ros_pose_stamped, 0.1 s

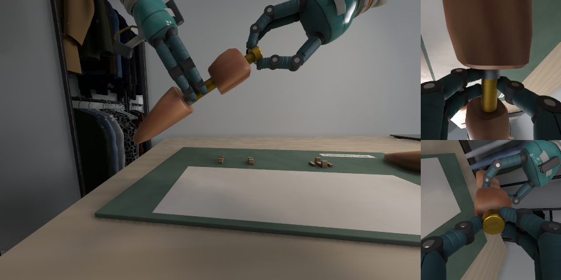R 489 -88 247, 12 86 -49, 28 44 85, 19, tips 0 -17 145, 12 18 146, -12 19 147. L 497 28 187, 21 -50 -84, 98 8 20, 13, tips 0 14 145, 12 -16 145, -12 -16 145. Base. Head 0 10. Camera 184 0 145, 98 0 -18, 0 -100 0
right_pose: {position: {x: 0.4887, y: -0.0879, z: 0.2469}, orientation: {x: -0.152, y: -0.849, z: -0.505, w: 0.017}}
right_gripper: {position: 0.0189}
right_thumb: {thumb_x: 0.0000, thumb_y: -0.0173, thumb_z: 0.1448}
right_index: {index_x: 0.0115, index_y: 0.0184, index_z: 0.1461}
right_middle: {middle_x: -0.0115, middle_y: 0.0190, middle_z: 0.1465}
left_pose: {position: {x: 0.4971, y: 0.0280, z: 0.1866}, orientation: {x: 0.669, y: 0.687, z: -0.113, w: 0.261}}
left_gripper: {position: 0.0128}
left_thumb: {thumb_x: 0.0000, thumb_y: 0.0139, thumb_z: 0.1446}
left_index: {index_x: 0.0115, index_y: -0.0163, index_z: 0.1453}
left_middle: {middle_x: -0.0115, middle_y: -0.0157, middle_z: 0.1453}
base: {forward: 0.0000, left: 0.0000, turn_left: 0.000}
head: {pan: 0.000, tilt: 0.176}

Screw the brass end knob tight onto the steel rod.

right_pose: {position: {x: 0.4882, y: -0.0878, z: 0.2470}, orientation: {x: -0.143, y: -0.850, z: -0.506, w: 0.015}}
right_gripper: {position: 0.0053}
right_thumb: {thumb_x: 0.0000, thumb_y: -0.0153, thumb_z: 0.1443}
right_index: {index_x: 0.0115, index_y: 0.0169, index_z: 0.1456}
right_middle: {middle_x: -0.0115, middle_y: 0.0170, middle_z: 0.1461}
left_pose: {position: {x: 0.4968, y: 0.0282, z: 0.1880}, orientation: {x: 0.669, y: 0.687, z: -0.113, w: 0.262}}
left_gripper: {position: 0.0000}
left_thumb: {thumb_x: 0.0000, thumb_y: -0.0178, thumb_z: 0.1261}
left_index: {index_x: 0.0115, index_y: 0.0079, index_z: 0.1350}
left_middle: {middle_x: -0.0115, middle_y: 0.0142, middle_z: 0.1284}
base: {forward: 0.0001, left: 0.0000, turn_left: 0.000}
head: {pan: -0.001, tilt: 0.177}
